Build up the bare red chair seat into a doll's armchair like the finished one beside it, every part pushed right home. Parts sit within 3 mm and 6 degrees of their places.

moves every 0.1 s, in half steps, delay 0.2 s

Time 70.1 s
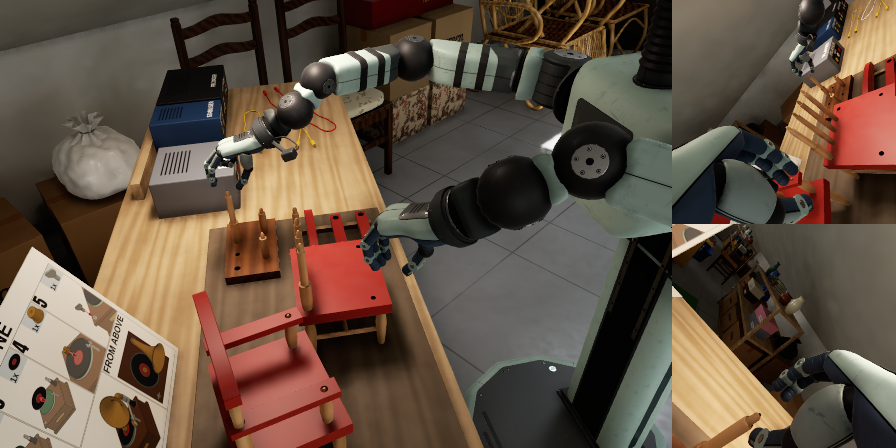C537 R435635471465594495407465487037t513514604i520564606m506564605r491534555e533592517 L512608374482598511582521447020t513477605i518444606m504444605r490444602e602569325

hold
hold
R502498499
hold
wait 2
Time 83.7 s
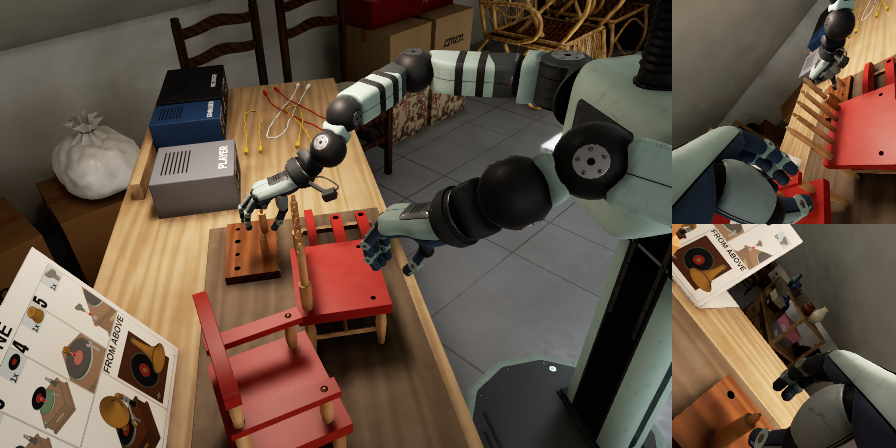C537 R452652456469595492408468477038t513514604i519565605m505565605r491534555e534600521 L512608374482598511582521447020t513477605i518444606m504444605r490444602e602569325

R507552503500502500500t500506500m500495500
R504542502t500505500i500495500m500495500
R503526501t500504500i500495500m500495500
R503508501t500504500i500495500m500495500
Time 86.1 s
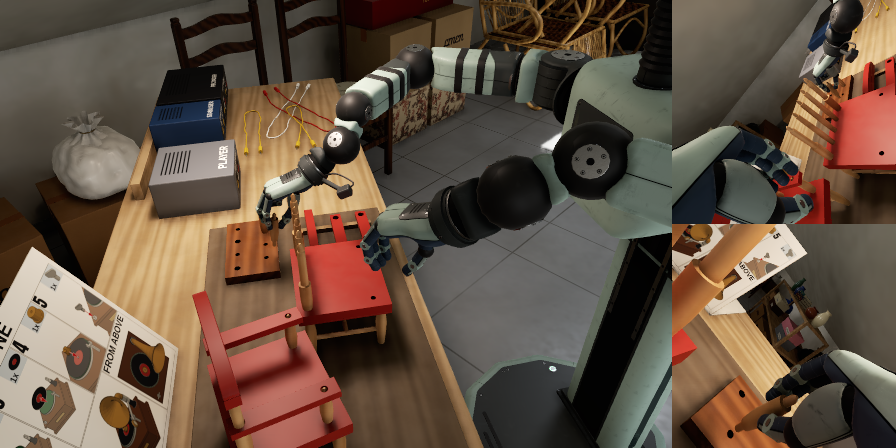C537 R462649454471595492409469473010t513527605i520550606m505550605r491534550e536598524 L512608374482598511582521447020t513477605i518444606m504444605r490444602e602569325

R596454465504484495500
R591460453503484493500e494470478
R585464440503482493500e487474463
R573472424503482493500e481474443
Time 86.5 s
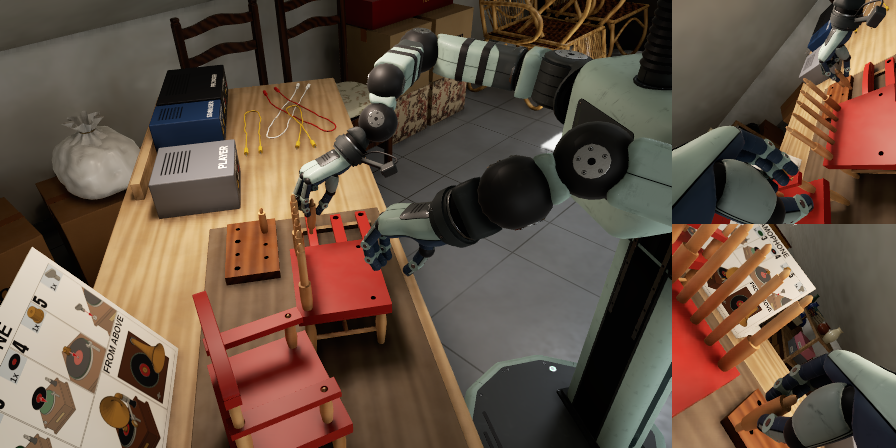C537 R481638448474596490412472462010t513527605i520550606m505550605r491535549e537591527 L512608374482598511582521447020t513477605i518444606m504444605r490444602e602569325

R560476411503482493500e479472428
R547486401503482493500e479480417
R536492395503482493500e482486410
R531502394503482493500e487496410
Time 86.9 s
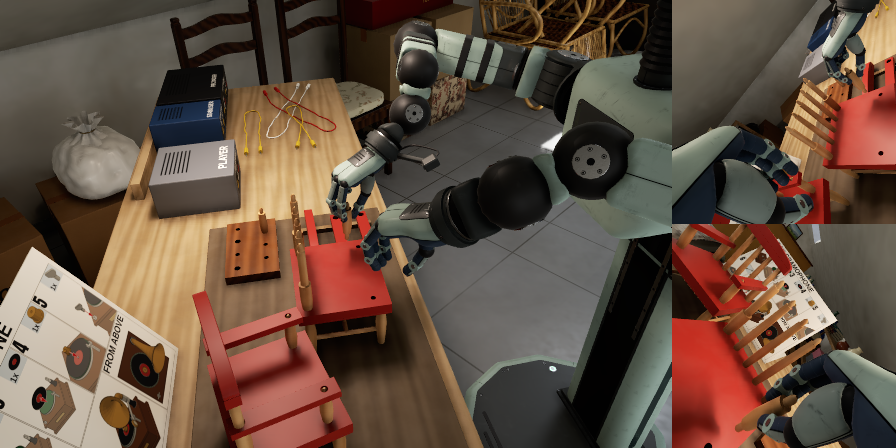C537 R497632432480597489416477451010t513527605i520550606m505550605r491535549e534585516 L512608374482598511582521447020t513477605i518444606m504444605r490444602e602569325

R526508397502484496500e492500411
R521518419501488497500e495510430
R516522446501490497500
R509516476
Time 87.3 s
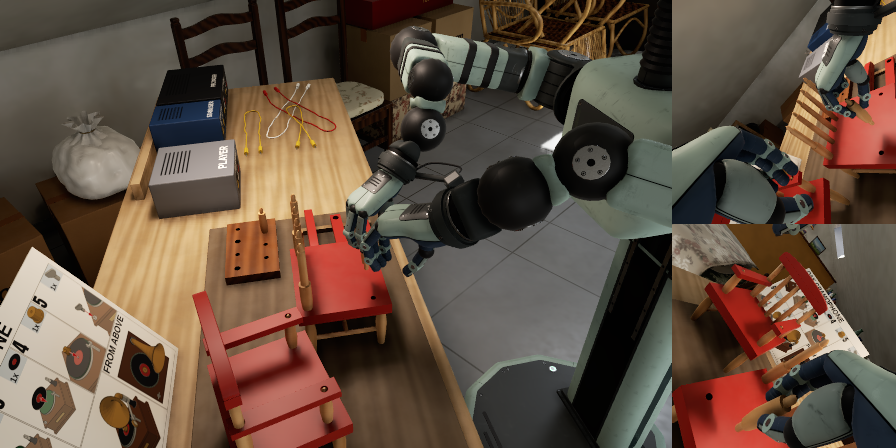C537 R504632410485598490422482440010t513527605i520550606m505550605r491535549e531583497 L512608374482598511582521447020t513477605i518444606m504444605r490444602e602569325

hold
R500500504498500501500
hold
hold
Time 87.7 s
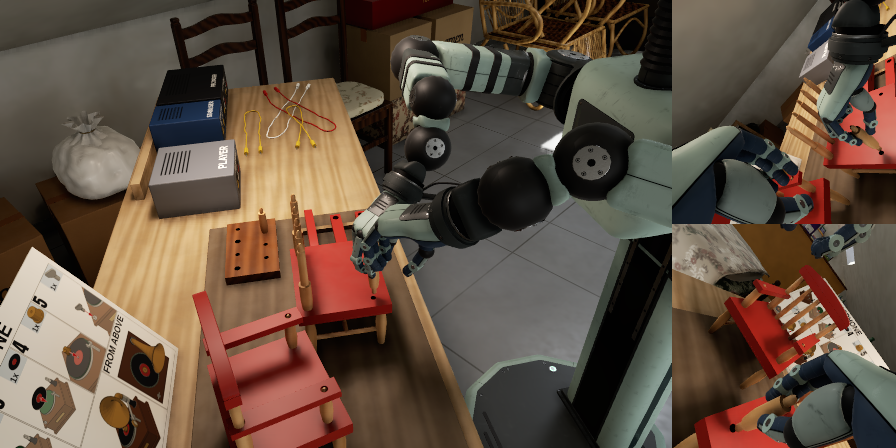C537 R506636402487599490425483437010t513527605i520550606m505550605r491535549e531584490 L512608374482598511582521447020t513477605i518444606m504444605r490444602e602569325

hold
R503502501496500500500
R502506499
R501508502
R501508502498500501500
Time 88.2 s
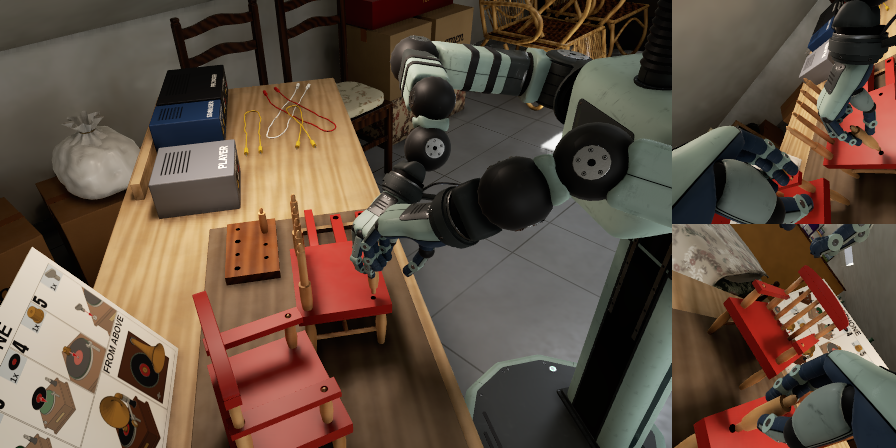C537 R505636402486598488425482437010t513527605i520550606m505550605r491535549e531585491 L512608374482598511582521447020t513477605i518444606m504444605r490444602e602569325

R501510502
R501510502
R502510503t502508498i499495498r500501499
R502512503
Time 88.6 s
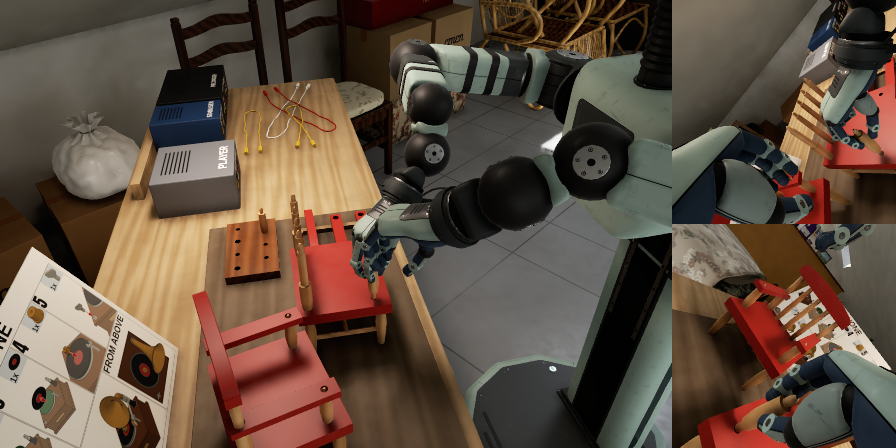C537 R505638402486598487425481437010t513527605i520550606m505550605r491535549e530587491 L512608374482598511582521447020t513477605i518444606m504444605r490444602e602569325

R502512503
R501510502
R501506502
hold
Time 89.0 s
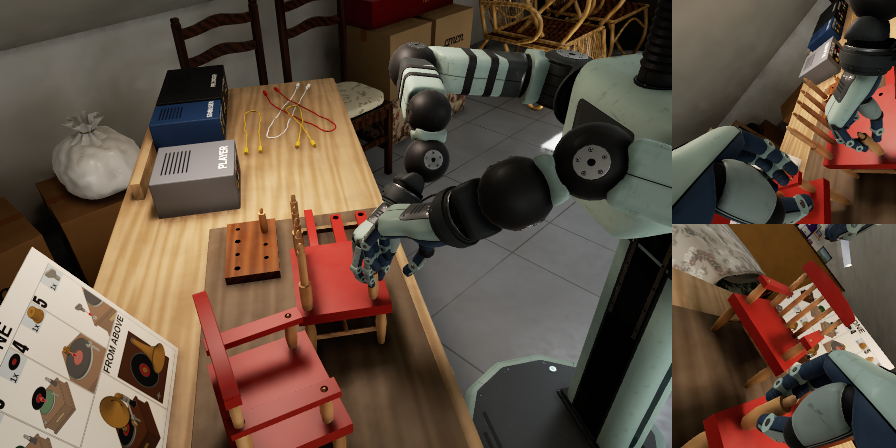C537 R505641402486598487425481437010t513527605i520550605m505549605r491536548e530588492 L512608374482598511582521447020t513477605i518444606m504444605r490444602e602569325

hold
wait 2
R502500503
hold
R502502503
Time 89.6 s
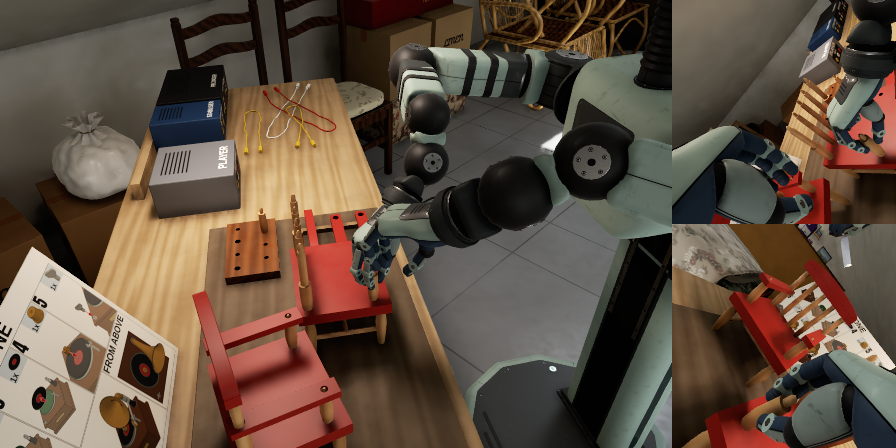C537 R505642402486598487425481437010t513527605i520550605m505549605r491536548e530589492 L512608374482598511582521447020t513477605i518444606m504444605r490444602e602569325

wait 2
Rt501506499i500496499m500498500
Rt500502500i500499500m500499500
Rt500499500i500501500m500501500
hold
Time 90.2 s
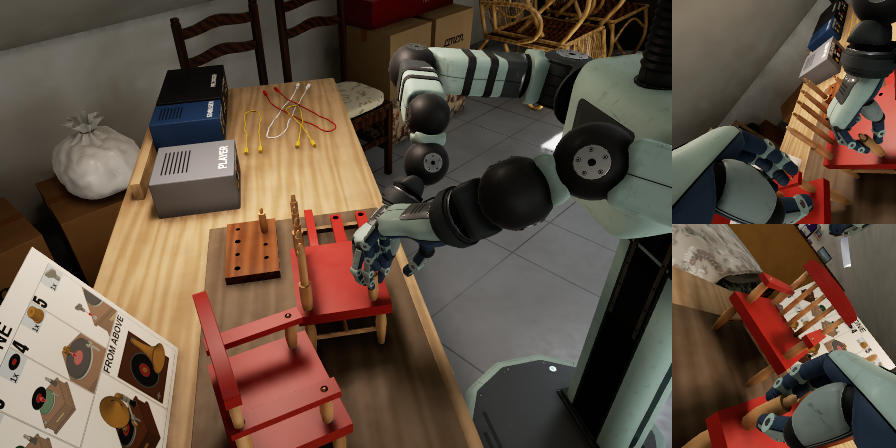C537 R505642402486598487425481437010t513527605i520550605m505550605r491536548e530589492 L512608374482598511582521447020t513477605i518444606m504444605r490444602e602569325

Rt500499500i499501500
Rt500499500m500501500
Rt500497500i500503500m500503500
Rt500495500i500506500m500506500r500499502
Rt500496500r500499504
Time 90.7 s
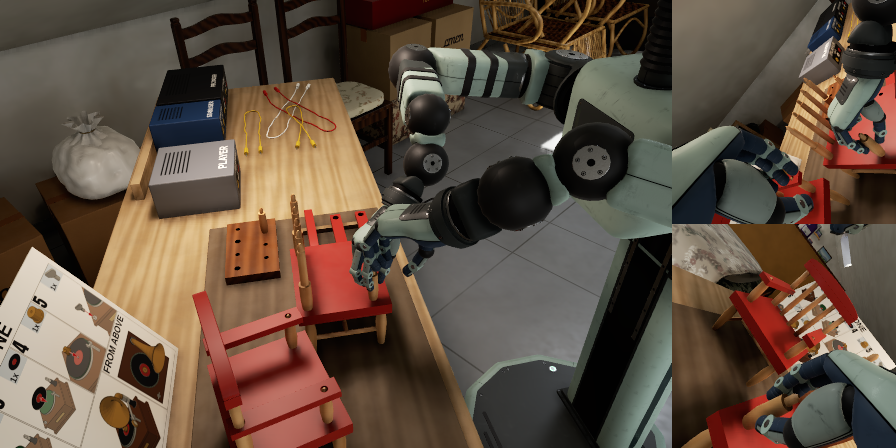C537 R505642402486598487425481437014t513525605i520552606m505551605r491536548e530589492 L512608374482598511582521447020t513477605i518444606m504444605r490444602e602569325

Rt500499500i500503500r500499504
Rr500499504
Rr500499504
hold
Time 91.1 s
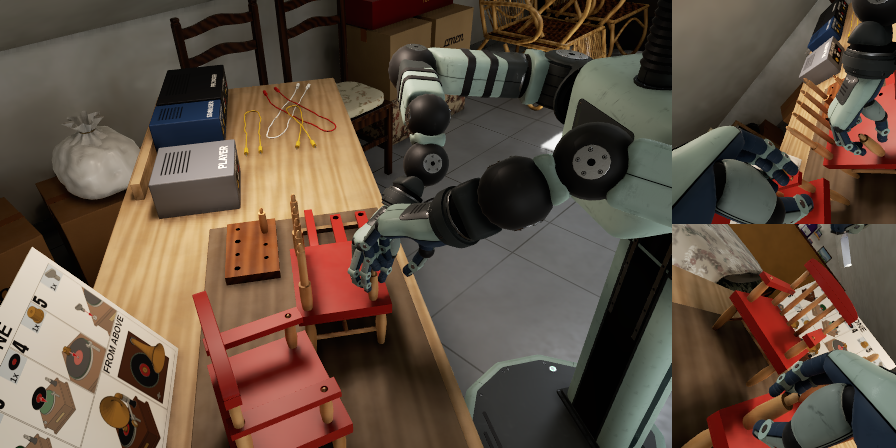C537 R505642402486598487425481437023t513521605i520557606m505557605r491535551e530589492 L512608374482598511582521447020t513477605i518444606m504444605r490444602e602569325

Rt499500500
hold
hold
R501468506t500497500i500502500m500502500
R500436512500502500500t500494500i500506500m500506500e505472504
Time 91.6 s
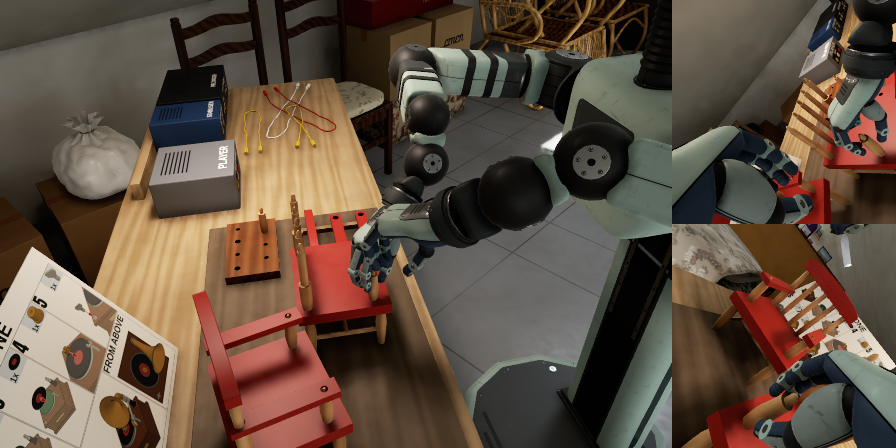C537 R505642402486598487425481437023t513522605i520557606m505557605r491534555e530589492 L512608374482598511582521447020t513477605i518444606m504444605r490444602e602569325

R494414525498506501500t500492500i500508500m500508500
R487410543499508503500
R475422567499512503500e516448549
R466446587499516503500e518456564
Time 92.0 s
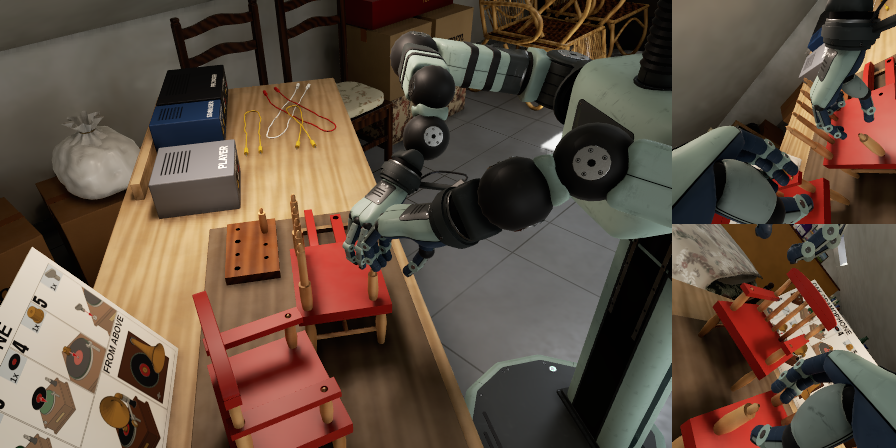C537 R504629405485598487423480439035t512516605i520563606m505563605r491534555e531583493 L512608374482598512582521447020t513477605i518444606m504444605r490444602e602569325

R460474600499518506500e515482573
R460496602499520506500e511506575
R455512603499520506500
R452520598499520506500
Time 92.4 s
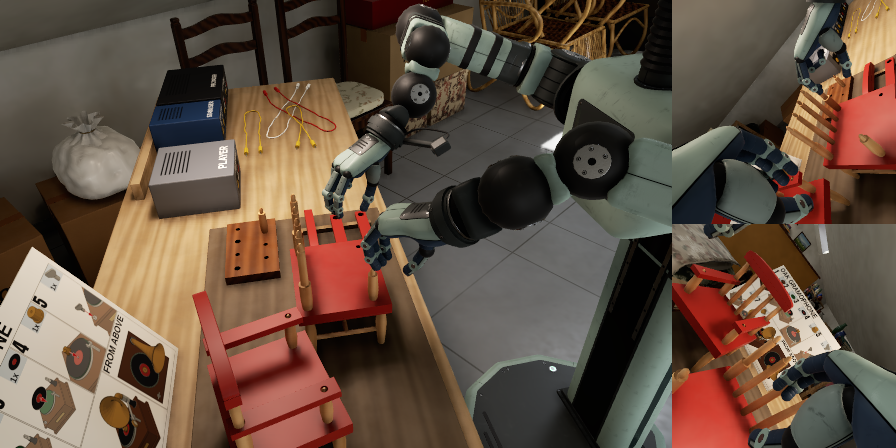C537 R496620423481597488418477448039t512514605i520565606m505565605r491534555e534575506 L512608374482598511582521447020t513477605i518444606m504444605r490444602e602569325

R447524594498520504500
R444528589499520503500
R439534584499518506500e511540548
R434540580499518506500
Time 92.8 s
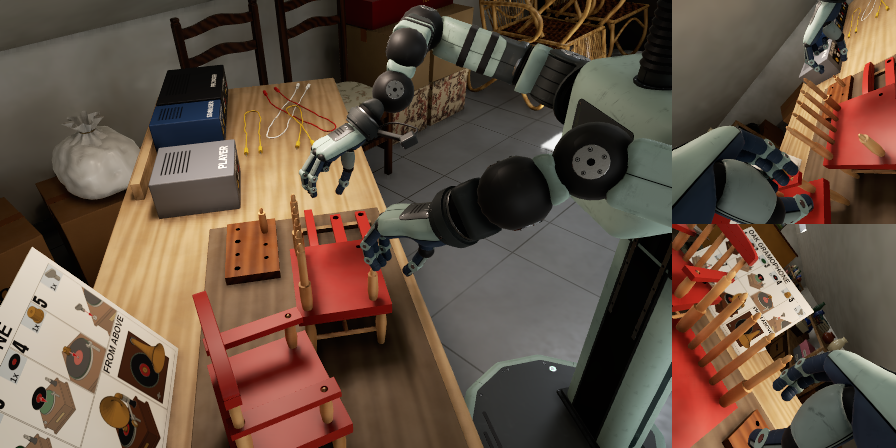C537 R485624443476597489412474461039t512514605i520565606m505565605r491534555e537579521 L512608374482598511582521447020t513477605i518444606m504444605r490444602e602569325

R431542575499520506500
R431546571499520506500
R431550566499518506500
R430550562498516504500
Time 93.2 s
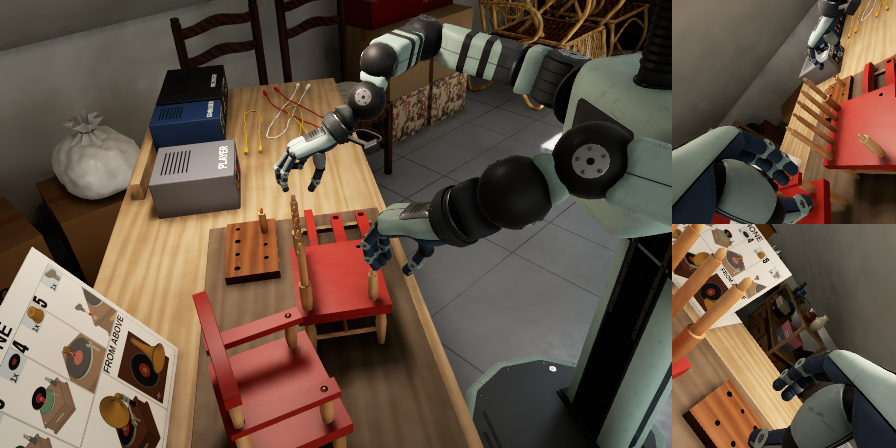C537 R471633460472596493408471474039t512514605i520565606m505565605r491534555e540586530 L512608374482598511582521447020t513477605i518444606m504444605r490444602e602569325

R432554558498516504500
R436556556499516503500e493540493
R452552544499512503500e495538491
R468542529499508503500e496528490
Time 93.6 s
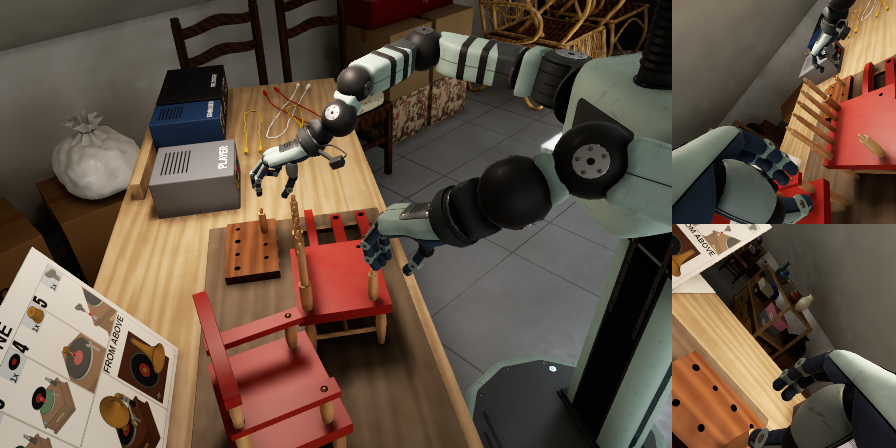C537 R455644473469595495406468486039t512514605i520565606m505565605r491534555e540593532 L512608374482598511582521447020t513477605i518444606m504444605r490444602e602569325

R488524515e494512494
R498506504
hold
hold
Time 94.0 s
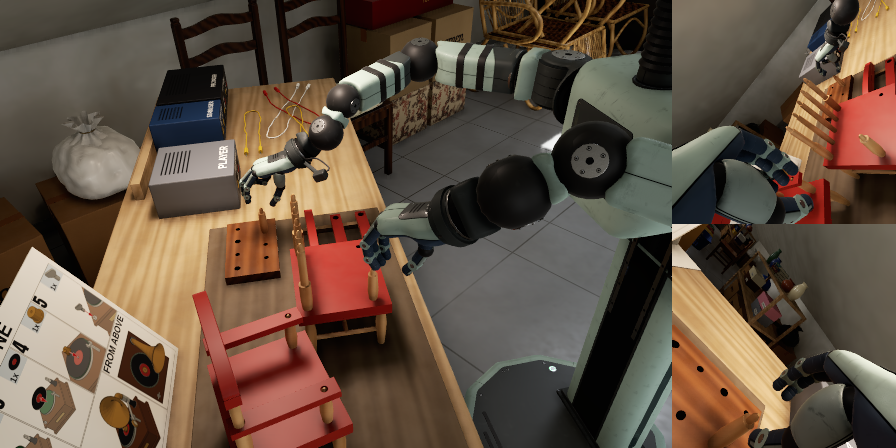C537 R449652479467594497406467490039t512514605i520565606m505565605r491534555e539598531 L512608374482598511582521447020t513477605i518444606m504444605r490444602e602569325

hold
hold
R503498498
hold
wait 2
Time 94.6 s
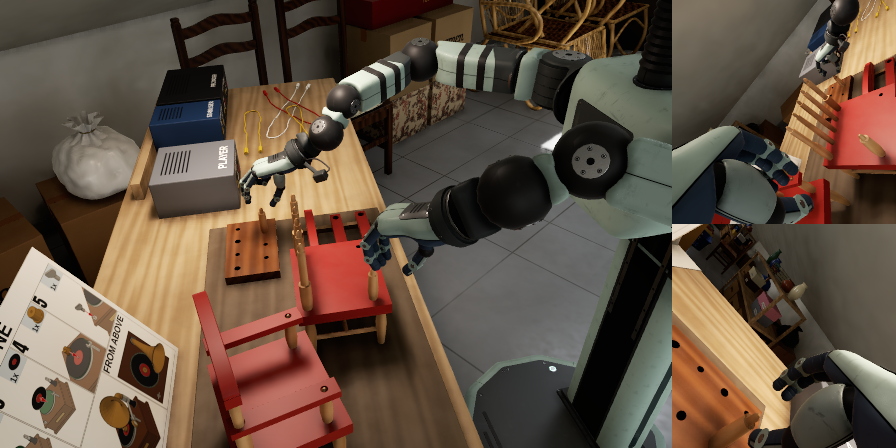C537 R449652478467594497406467490039t512514605i520565606m505565605r491534555e539598531 L512608374482598511582521447020t513477605i518444606m504444605r490444602e602569325

R504522500t500506500i500496500m500496500
R506544501t500507500i500494500m500495500
R507552503t500507500m500495500
R504542502t500506500i500494500m500495500
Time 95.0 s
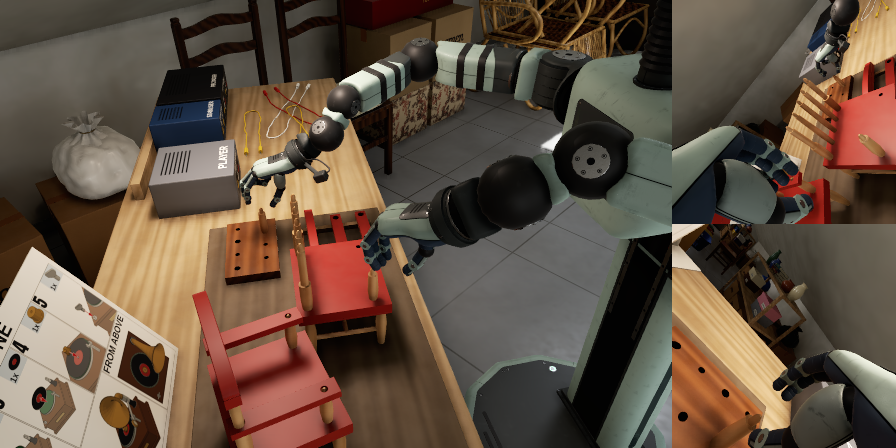C537 R449653478467594496406467490038t512514605i520565606m505565605r491534555e539599531 L512608374482598511582521447020t513477605i518444606m504444605r490444602e602569325

R503526501t500506500i500494500m500495500
Rt500505500i500494500m500495500
Rt500505500i500493500m500495500
Rt500506500i500493500m500495500
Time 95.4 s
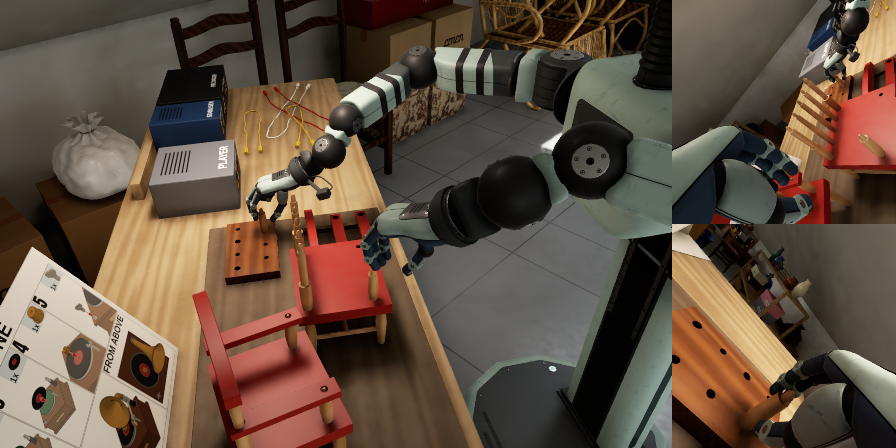C537 R450662478467594497406467490022t512523605i520557606m505558605r491534555e539602530 L512608374482598511582521447020t513477605i518444606m504444605r490444602e602569325

Rt500506500i500493500m500495500
Rt500501500i500496500m500495500
Rt501505498i500497499m500498499
Rt501510497i499496498m500497498r500500498
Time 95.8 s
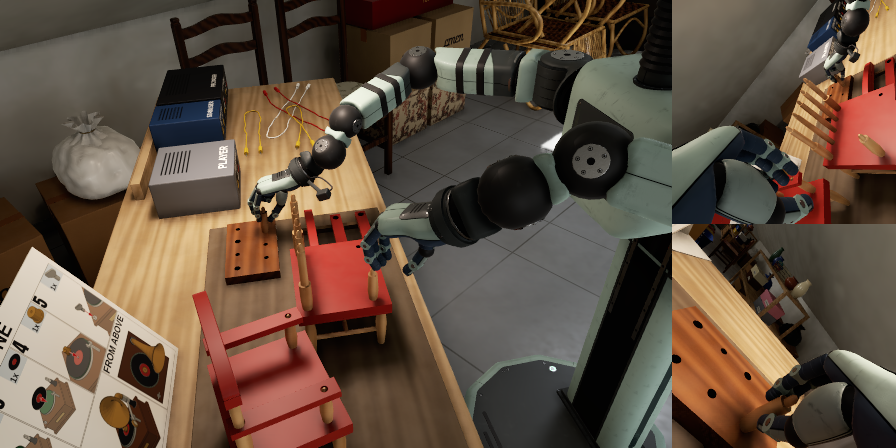C537 R450662478467594497406467490012t512527605i520550606m505553606r491534555e539602530 L512608374482598511582521447020t513477605i518444606m504444605r490444602e602569325

Rm500498498
Rt501511497i499495498m500496498r500500498
Rt501510497r500500498
Rr500500498
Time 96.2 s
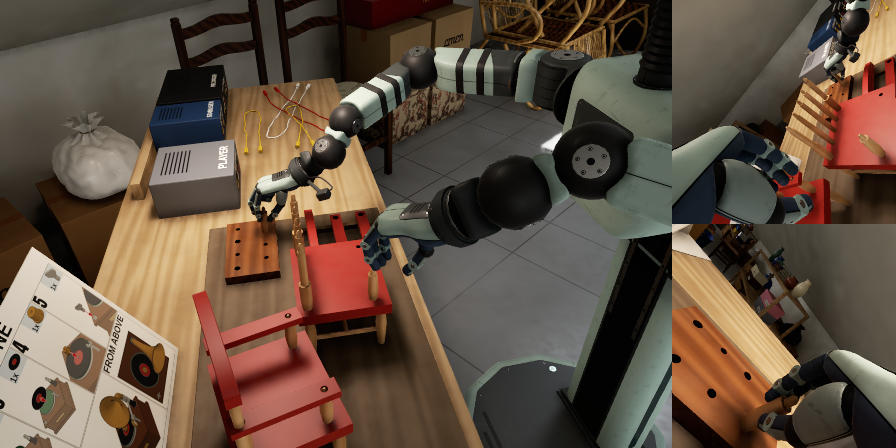C537 R450662478467594497406467490010t513528605i520549606m505552605r491534554e539602530 L512608374482598511582521447020t513477605i518444606m504444605r490444602e602569325

Rt501507498i499496499m500496499
Rt500502500i500499500m500499500r500500501
Rt500499500i500501500m500501500
hold
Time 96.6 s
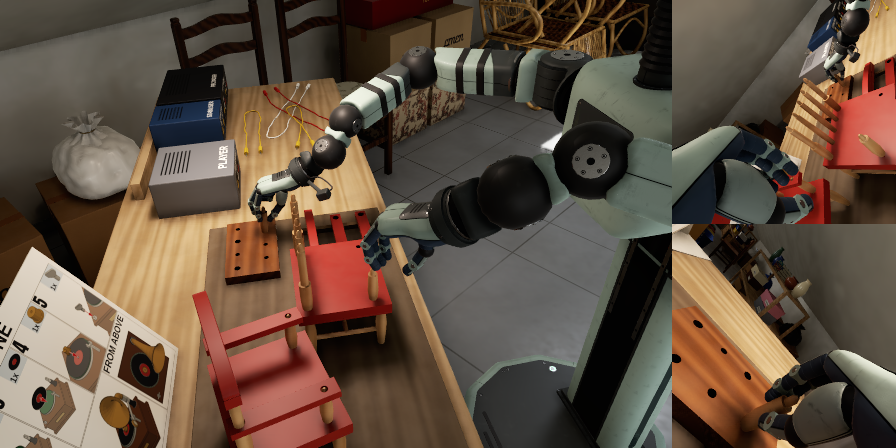C537 R450662478467594497406467490010t513529605i520549606m505552605r491534552e539602530 L512608374482598511582521447020t513477605i518444606m504444605r490444602e602569325

Rt500499500i500501500m500501500
Ri500501500m500501500
Rt500497500i500503500m500503500
Rt500494499i499507499m500506499r500500501
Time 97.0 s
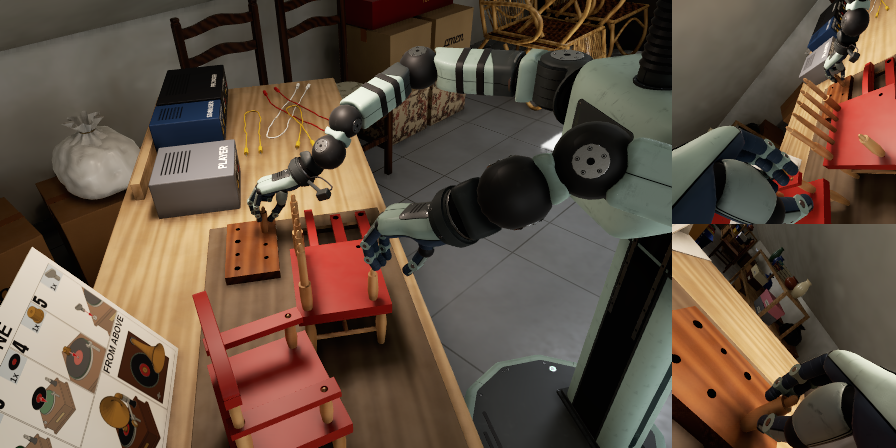C537 R450662478467594497406467490013t512527605i521551606m505554606r491534553e539602530 L512608374482598511582521447020t513477605i518444606m504444605r490444602e602569325

Rt500495499r500500502
Ri500504500m500502500
Rt500499500i500501500m500499500
R502500503m500497500
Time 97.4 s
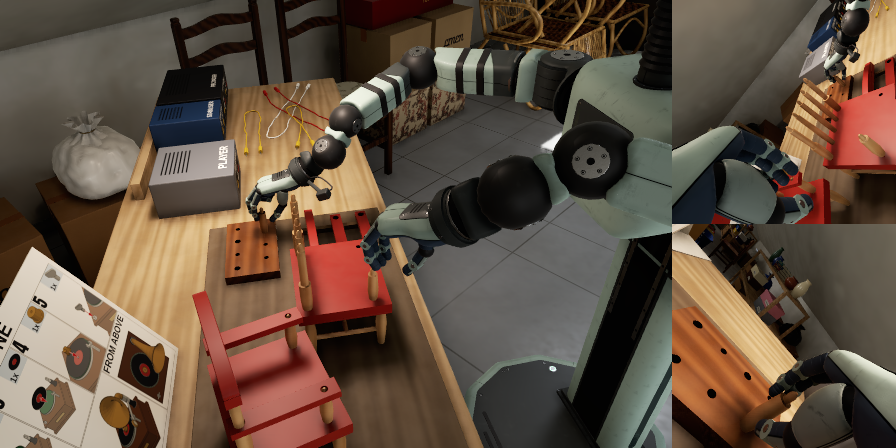C537 R450662478467594497406467490023t512522604i520557605m505559605r491534554e539602530 L512608374482598511582521447020t513477605i518444606m504444605r490444602e602569325

Rm500498500
hold
hold
Rt501504500i500497500m500497500
